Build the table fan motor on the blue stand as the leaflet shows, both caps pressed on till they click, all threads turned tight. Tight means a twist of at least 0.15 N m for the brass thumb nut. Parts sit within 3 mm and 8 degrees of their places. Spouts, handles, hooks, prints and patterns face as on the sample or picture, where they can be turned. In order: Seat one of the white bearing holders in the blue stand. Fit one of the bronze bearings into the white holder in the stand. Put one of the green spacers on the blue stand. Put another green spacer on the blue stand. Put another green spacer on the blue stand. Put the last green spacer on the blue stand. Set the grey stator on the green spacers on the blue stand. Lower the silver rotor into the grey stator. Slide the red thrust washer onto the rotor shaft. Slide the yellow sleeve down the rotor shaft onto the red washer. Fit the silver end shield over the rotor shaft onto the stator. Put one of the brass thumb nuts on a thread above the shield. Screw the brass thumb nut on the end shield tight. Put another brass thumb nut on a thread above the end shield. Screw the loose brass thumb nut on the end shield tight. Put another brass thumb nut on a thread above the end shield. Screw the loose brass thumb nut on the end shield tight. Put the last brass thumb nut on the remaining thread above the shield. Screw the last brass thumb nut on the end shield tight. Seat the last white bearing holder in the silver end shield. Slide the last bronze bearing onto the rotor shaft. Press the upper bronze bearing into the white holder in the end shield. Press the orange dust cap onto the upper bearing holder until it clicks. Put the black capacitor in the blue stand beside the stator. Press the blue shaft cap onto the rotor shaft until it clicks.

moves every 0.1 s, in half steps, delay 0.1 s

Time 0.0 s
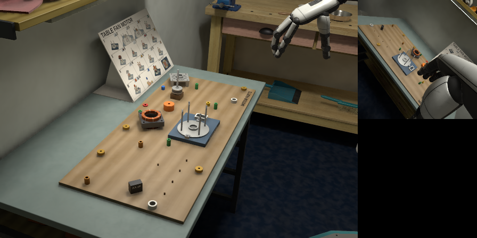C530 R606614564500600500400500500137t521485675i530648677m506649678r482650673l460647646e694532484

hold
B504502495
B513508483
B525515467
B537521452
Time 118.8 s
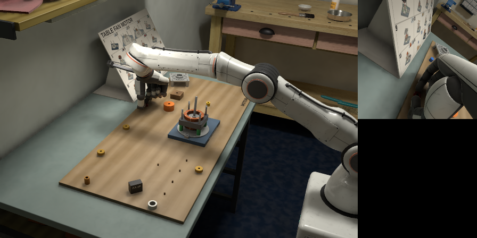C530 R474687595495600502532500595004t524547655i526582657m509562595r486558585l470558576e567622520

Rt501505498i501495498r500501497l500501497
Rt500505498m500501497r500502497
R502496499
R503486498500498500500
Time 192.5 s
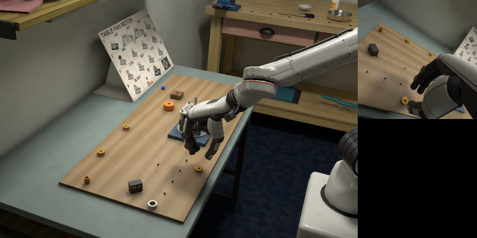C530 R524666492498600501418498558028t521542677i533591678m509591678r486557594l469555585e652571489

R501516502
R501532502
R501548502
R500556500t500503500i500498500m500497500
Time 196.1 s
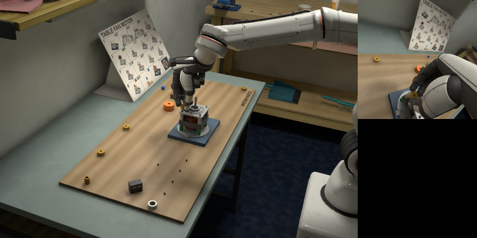C530 R510652540500600500466500594015t522549677i534585678m509584678r485561579l469559572e626571491

hold
R501498502
hold
R502500499
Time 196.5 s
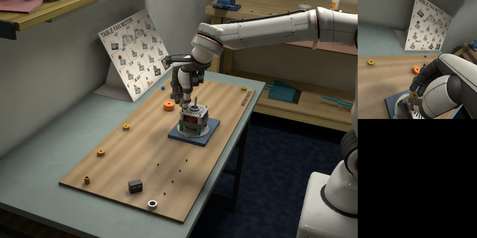C530 R509652543500600501469499595015t522549677i534585678m509584678r485561580l469559572e624572491

R500506500498500497500
R500510500497500492500
R500514500497500492500
R500514500
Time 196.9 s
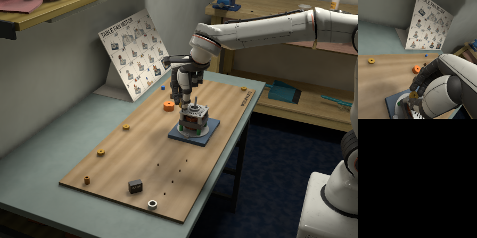C530 R509653543503600500469501595015t522549677i534585678m509584678r485561580l469559572e622572492

R501508502
hold
hold
Rt500509497i499496499m500495498
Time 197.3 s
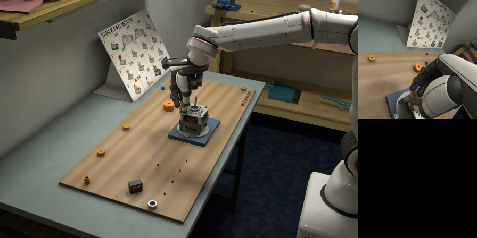C530 R509655543504600500469502595015t521548677i534585678m509584678r485561580l469559572e621572492

R503500501t500503499i500499499m500498499
Rt500499500i500501500m500501500
Rt500499500i500501500m500502500
Rt500498500i500502500m500502500
Rt500498500i500502500m500503500
Rt500495500i500505500m500505500r500499502l500499502
Rr500500505
Ri500502500m500503500r500498505l501497507
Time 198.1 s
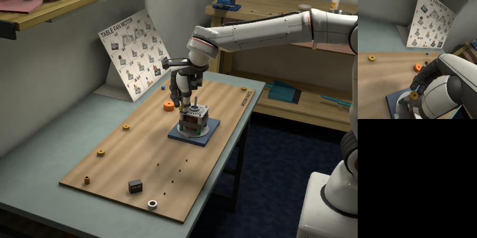C530 R509656543504600500469502595025t522544677i534589678m509589678r485560581l469559573e621572492

Rr500497509l501499504
Rl502497505
Ri499500500r500501505l501498504
Rr500500503l501498504
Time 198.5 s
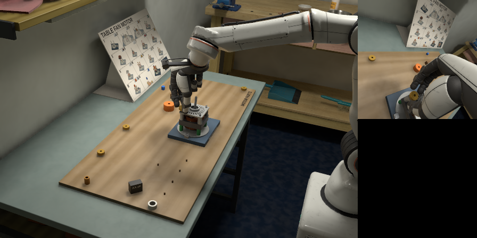C530 R509656543504600500469502595028t522542677i534590678m509591678r486557590l470556579e621572492

Rr500500503
R505498504l501500502
R519500521499500506500l501501502
R527500532500500510500
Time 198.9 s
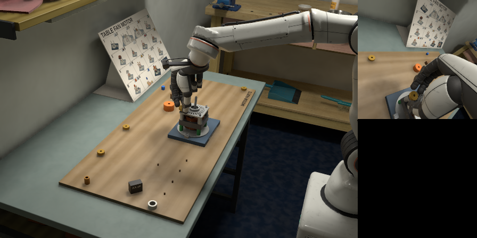C530 R509656543504600500469502595028t522542677i533591678m509591678r486558593l470554583e621572492

R487498513l500501501
R440498483
R437500458t502503499
R472500452t504507499
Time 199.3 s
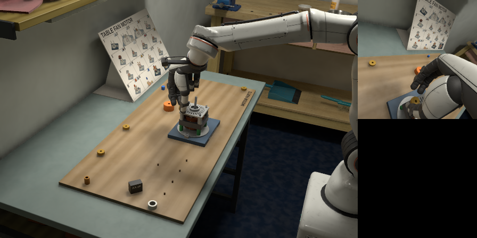C530 R504656544500600499469501595031t520539677i533591678m509591678r486558593l470555584e620573493

R526498475501502502500t501502500
R561496511
R563498542
R537500550
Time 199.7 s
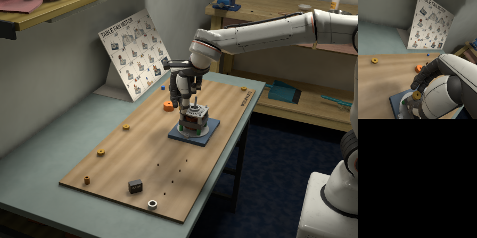C530 R510656542500600500469500595029t522542677i533591678m509593678r486558593l470555584e623572491

R481500525
R435498486
R437500458
R472502452t505506499
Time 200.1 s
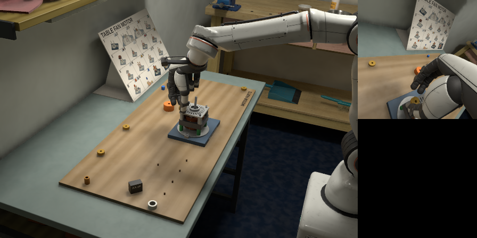C530 R504655544500600500469500595031t520539677i533591678m509591678r486558593l470555584e620573493

R525498476t501501500
R561496511
R563498542
R537500550
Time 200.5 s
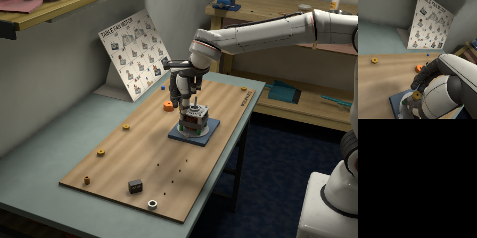C530 R511656543499600500469500595029t522542677i533591678m509592678r486558593l470555584e625572491

R481498525
R435498486
R439500457
R473500450t505507499
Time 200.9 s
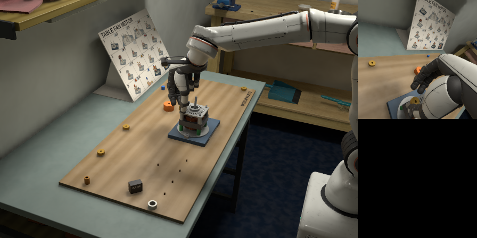C530 R504656544500600500469500595031t520539677i533591678m509591678r486558593l470555584e620573493

R525498476t501502499
R560496513
R563498542
R537500550t499499500
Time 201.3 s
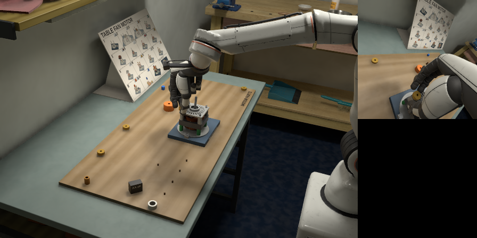C530 R510656542500600500469500595028t522542676i533591678m509593678r486558593l470555584e623572491

R480498524
R435498486
R439500457t504502500
R473502450t506506500
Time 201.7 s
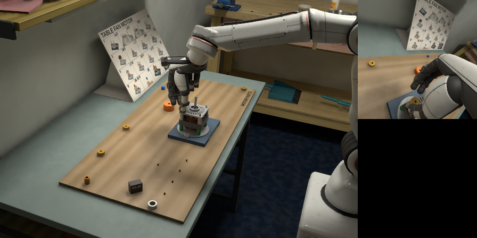C530 R504656544500600500469500595031t519539677i533591678m509591678r486558593l470555584e620573493

R525498476t501502500
R561496511
R563498542
R537500550m500495499
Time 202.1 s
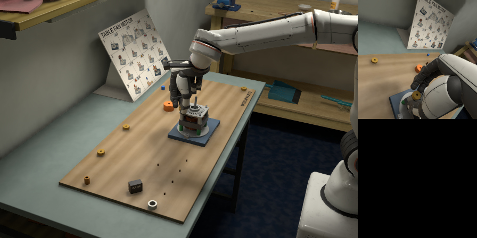C530 R510656542500600500469500595029t522542677i533591678m509593678r486558593l470555584e623572491

R481500525m500499500
R435498486
R437498458
R470500450t507506499
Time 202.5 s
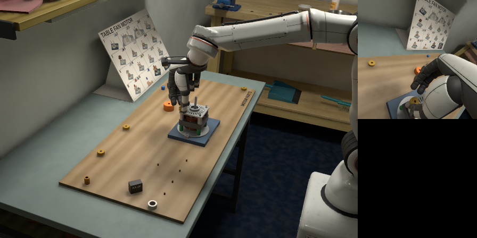C530 R503656543500600499469501595029t520541677i533591678m509591678r486558593l470555584e618573492

R525498476t502501500
R561496511
R563498542t499500500
R537500550t499500500
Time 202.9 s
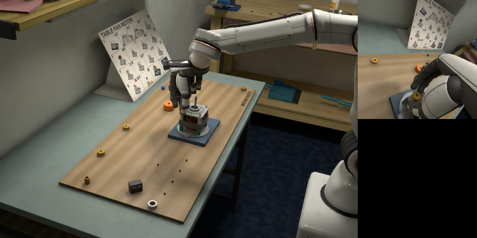C530 R510656542500600500469500595029t522542677i533591678m509593679r486558593l470555584e623572491

R481500525
R437500485
R439500457
R472500452t505506500
